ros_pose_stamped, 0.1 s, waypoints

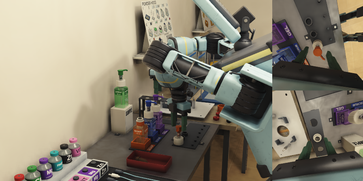R 573 -299 955, -1 0 -100, 1 100 0, 42. L 380 -47 873, -1 0 -100, -84 55 0, 61. Base. Camera -62 1424 1491, 39 -88 -28, -92 -40 -2
right_pose: {position: {x: 0.5727, y: -0.2989, z: 0.9545}, orientation: {x: -0.003, y: -1.000, z: -0.002, w: 0.003}}
right_gripper: {position: 0.0423}
left_pose: {position: {x: 0.3801, y: -0.0473, z: 0.8732}, orientation: {x: 0.475, y: -0.880, z: 0.000, w: 0.004}}
left_gripper: {position: 0.0607}
base: {forward: 0.0000, left: 0.0000, turn_left: 0.000}

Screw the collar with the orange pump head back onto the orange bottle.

right_pose: {position: {x: 0.5729, y: -0.2990, z: 0.9555}, orientation: {x: 0.000, y: -1.000, z: 0.000, w: 0.000}}
left_pose: {position: {x: 0.3799, y: -0.0475, z: 0.8154}, orientation: {x: 0.475, y: -0.880, z: 0.002, w: 0.004}}
left_gripper: {position: 0.0542}
base: {forward: 0.0003, left: 0.0006, turn_left: 0.000}
